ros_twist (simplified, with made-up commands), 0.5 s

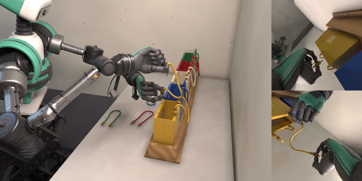R 599 -370 351, 95 -30 -6, 30 95 -2, 0, tips 18 35 106, 19 56 107, 6 45 63, -10 43 56, -22 42 51. L 604 -289 215, 87 -50 8, 49 87 12, 0, tips 20 -36 106, 21 -57 107, 7 -45 63, -10 -43 56, -22 -42 51. Base. Camera 388 -1157 641, 11 90 -42, 99 -12 -1

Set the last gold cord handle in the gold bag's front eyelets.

right_twist: {linear: {x: 0.000, y: 0.000, z: 0.000}, angular: {x: 0.00, y: 0.00, z: 0.00}}
right_gripper: {position: 0.000}
right_thumb: {thumb_x: 0.000, thumb_y: 0.000, thumb_z: 0.000}
right_index: {index_x: 0.000, index_y: 0.000, index_z: 0.000}
right_middle: {middle_x: 0.000, middle_y: 0.000, middle_z: 0.000}
right_ring: {ring_x: 0.000, ring_y: 0.000, ring_z: 0.000}
right_little: {little_x: 0.000, little_y: 0.000, little_z: 0.000}
left_twist: {linear: {x: 0.003, y: -0.001, z: -0.008}, angular: {x: -0.22, y: 0.11, z: -0.02}}
left_gripper: {position: 0.000}
left_thumb: {thumb_x: 0.000, thumb_y: 0.000, thumb_z: 0.000}
left_index: {index_x: 0.000, index_y: 0.000, index_z: 0.000}
left_middle: {middle_x: 0.000, middle_y: 0.000, middle_z: 0.000}
left_ring: {ring_x: 0.000, ring_y: 0.000, ring_z: 0.000}
left_little: {little_x: 0.000, little_y: 0.000, little_z: 0.000}
cmd_vel: {linear: {x: 0.000, y: 0.000}, angular: {z: 0.000}}
